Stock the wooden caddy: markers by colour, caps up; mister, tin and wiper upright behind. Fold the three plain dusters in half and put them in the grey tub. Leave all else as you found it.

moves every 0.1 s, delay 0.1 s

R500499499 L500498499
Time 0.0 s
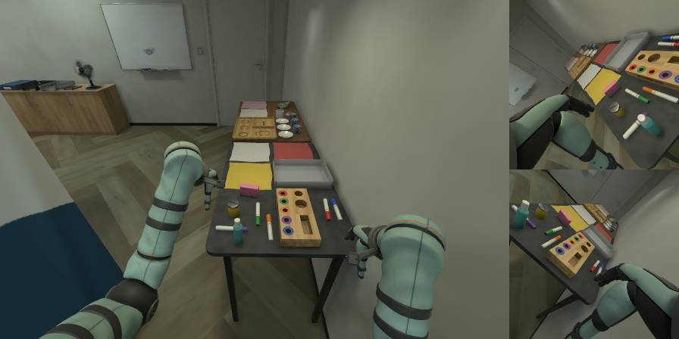C535 R557615323500600500510500599080t513490603i518589604m503590605e549627254 L465604365500600500490500401080t513510603i518411604m503410605e438609293 E506532

E509510
R500498499 E533535
E562567
E585592
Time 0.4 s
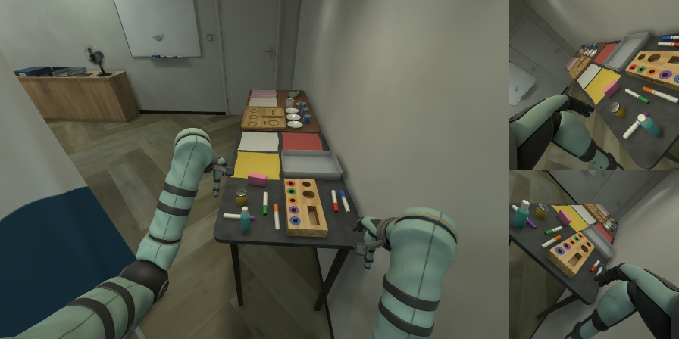C540 R565613319500600500518500598080t513490603i518589604m503590605e551625251 L475602368500600500482500402080t513510603i518411604m503410605e443607298 E510537

E591599
E578584
E550554
hold
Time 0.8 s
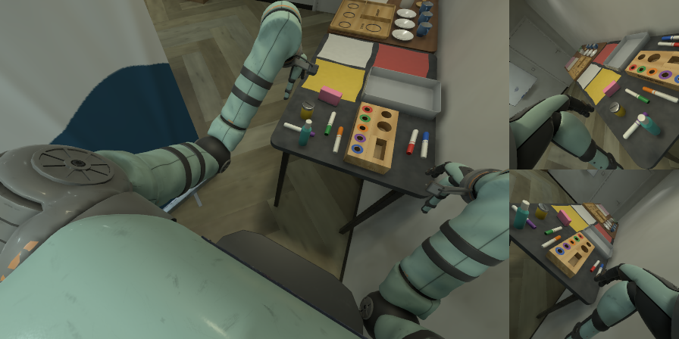C562 R593605294500600500552500585080t513490603i518589604m503590605e556617235 L527594371500600500448500415080t513510603i518411604m503410605e472599318 E531560

hold
hold
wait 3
E502499
E517489
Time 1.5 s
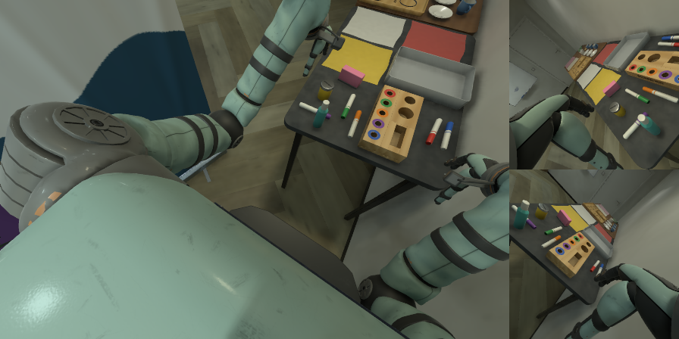C565 R596604290500600500557500582080t513490603i518589604m503590605e556616233 L534593370500600500444500417080t513510603i518411604m503410605e476598320 E534563

E546470
E580448
E608430
E624420
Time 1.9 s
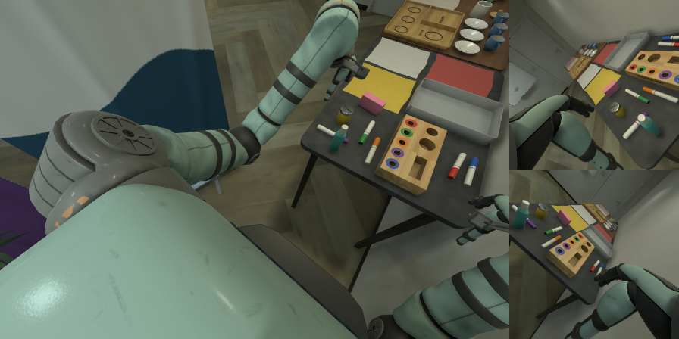C559 R604606271500600500569500572080t513490603i518589604m503590605e555618222 L556595361500600500431500428080t513510603i518411604m503410605e491600321 E544557

E625419
E609429
E580448
hold
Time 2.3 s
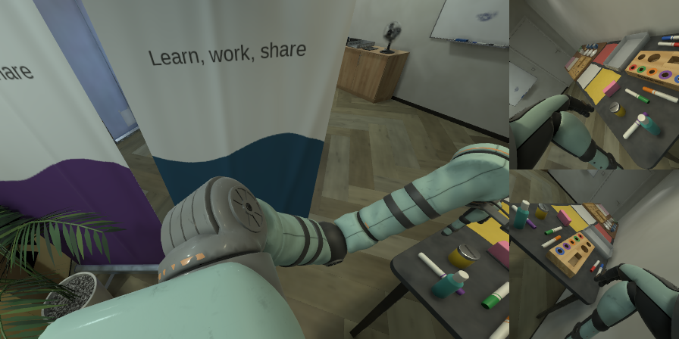C538 R609613207500600500596500527080t513490603i518589604m503590605e542625190 L613602309500600500404500473080t513510603i518411604m503410605e536608307 E574537

hold
hold
hold
hold
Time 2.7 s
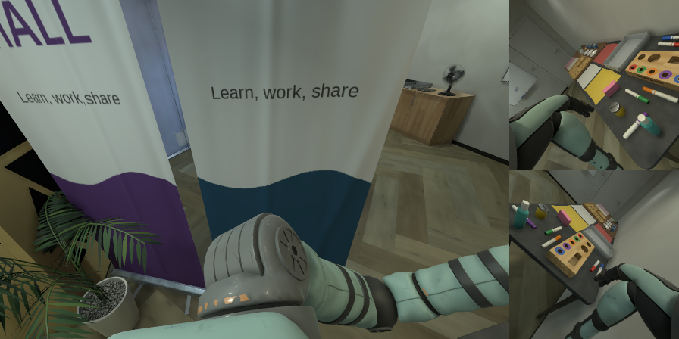C532 R604616190500600500599500512080t513490603i518589604m503590605e535628182 L624605290500600500401500488080t513510603i518411604m503410605e548610300 E583532

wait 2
E496502
E478509
E448520
E415533
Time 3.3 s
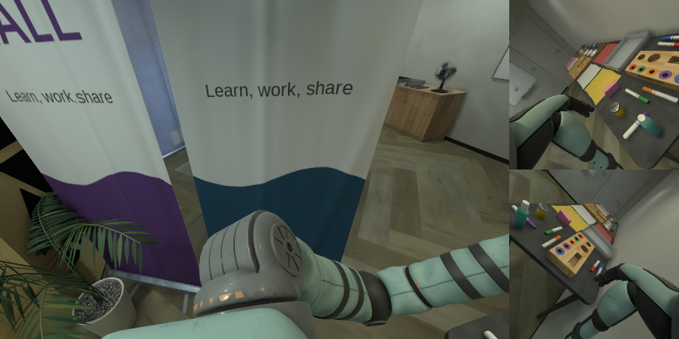C533 R606615195500600500599500517080t513490603i518589604m503590605e538627184 L621604296500600500401500483080t513510603i518411604m503410605e545609302 E580533

E386544
E366552
E357556
E360555
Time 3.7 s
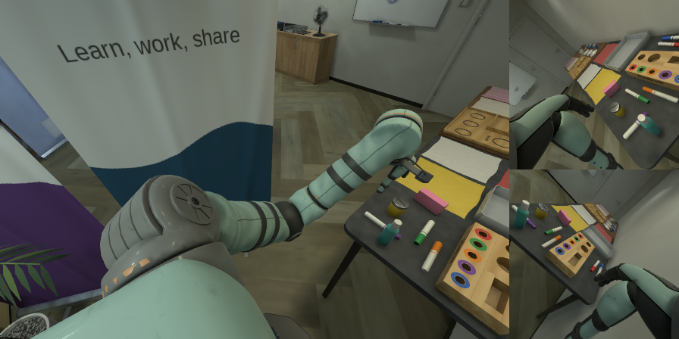C545 R608611253500600500579500562080t513490603i518589604m503590605e553622211 L573600348500600500422500438080t513510603i518411604m503410605e503605318 E552544

E375549
E401539
E435526
hold
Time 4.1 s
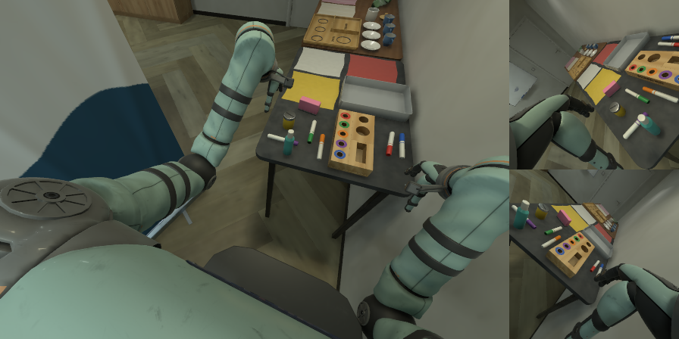C558 R581606308500600500537500593080t513490603i518589604m503590605e555618244 L503595373500600500463500407080t513510603i518411604m503410605e458601311 E522556

hold
hold
hold
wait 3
B501503498
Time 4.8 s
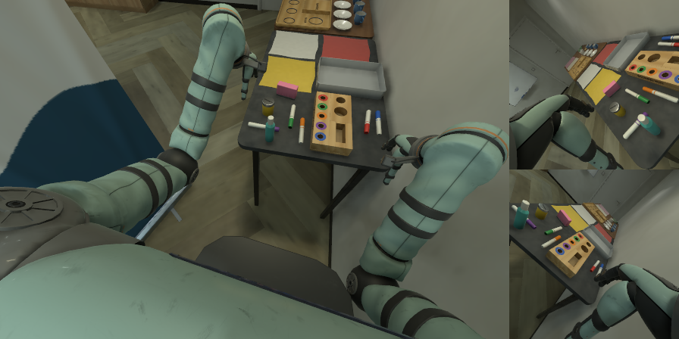C560 R575606315500600500530500596080t513490603i518589604m503590605e554618249 L492595374500600500471500404080t513510603i518411604m503410605e452600309 E517557

B504511492
B507522484
B511533477
B515542470
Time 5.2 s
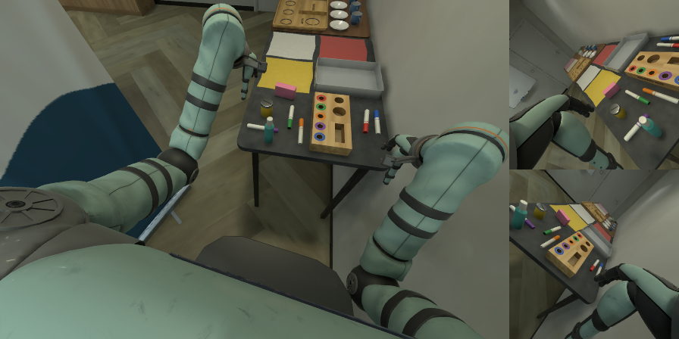C560 R574606315499600500530500596080t513490603i518589604m503590605e551618251 L491594374499600500471500404080t513510603i518411604m503410605e449600310 E517557

B517550465
B519555461
B521559458
B522560456
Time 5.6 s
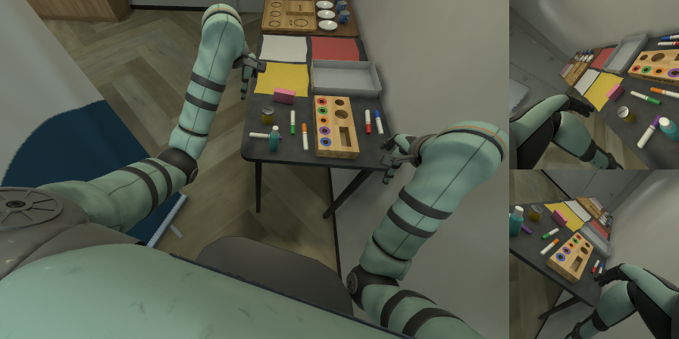C560 R575606315500600500529500596080t513490603i518589604m503590605e551618251 L492595374500600500471500404080t513510603i518411604m503410605e450600312 E517557

B522559457
B520557459
B518553462
L501498497 B516546467
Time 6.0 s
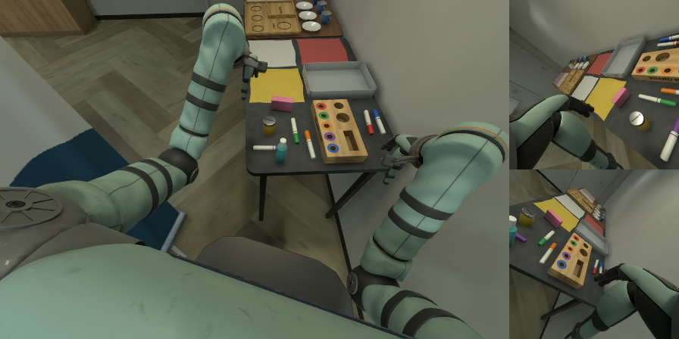C560 R575606315500600500530500596080t513490603i518589604m503590605e554618249 L492595374500600500471500404080t513510603i518411604m503410605e452600308 E517557

B513538474
B510528480
B506517488
hold
